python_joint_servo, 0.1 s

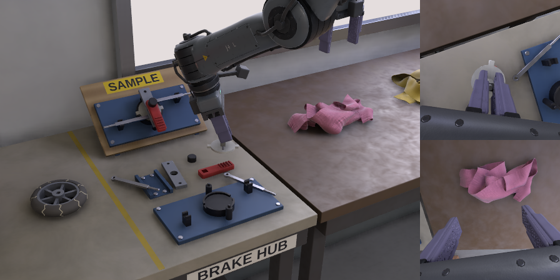R joints 31 -10 -16 57 -36 -89 -141, 552 -26 237, 0 0 -100, 28 -96 0, 94. L joints 25 7 26 39 -38 -76 77, 473 314 86, -12 -32 -94, -93 38 -1, 11. Torso joints 725. Base. Camera -606 781 759, 80 -32 -50, -37 -93 0
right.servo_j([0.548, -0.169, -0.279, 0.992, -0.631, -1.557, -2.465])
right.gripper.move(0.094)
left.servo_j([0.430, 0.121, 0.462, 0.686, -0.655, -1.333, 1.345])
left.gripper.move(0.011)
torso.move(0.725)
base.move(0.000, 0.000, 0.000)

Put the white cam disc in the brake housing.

right.servo_j([0.547, -0.169, -0.279, 0.994, -0.632, -1.558, -2.465])
left.servo_j([0.437, 0.152, 0.406, 0.668, -0.744, -1.381, 1.233])
left.gripper.move(0.000)
